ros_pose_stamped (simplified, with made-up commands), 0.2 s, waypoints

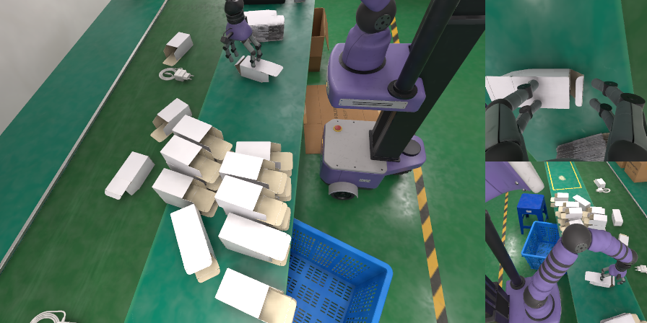R 490 64 812, -7 2 -100, 93 -35 -7, 81, tips 18 -50 147, 18 47 146, -18 48 147, -18 -50 146. Camera 252 905 1453, 20 -51 -84, -97 -19 -12
pose: {position: {x: 0.4904, y: 0.0636, z: 0.8120}, orientation: {x: -0.822, y: -0.568, z: 0.022, w: 0.028}}
gripper: {position: 0.0815}
thumb: {thumb_x: 0.0184, thumb_y: -0.0503, thumb_z: 0.1468}
index: {index_x: 0.0184, index_y: 0.0472, index_z: 0.1462}
middle: {middle_x: -0.0184, middle_y: 0.0475, middle_z: 0.1469}
ring: {ring_x: -0.0184, ring_y: -0.0503, ring_z: 0.1462}

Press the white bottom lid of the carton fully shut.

pose: {position: {x: 0.4899, y: 0.0639, z: 0.8058}, orientation: {x: -0.821, y: -0.567, z: 0.034, w: 0.050}}
gripper: {position: 0.0818}
thumb: {thumb_x: 0.0184, thumb_y: -0.0503, thumb_z: 0.1473}
index: {index_x: 0.0184, index_y: 0.0476, index_z: 0.1463}
middle: {middle_x: -0.0184, middle_y: 0.0474, middle_z: 0.1470}
ring: {ring_x: -0.0184, ring_y: -0.0509, ring_z: 0.1465}
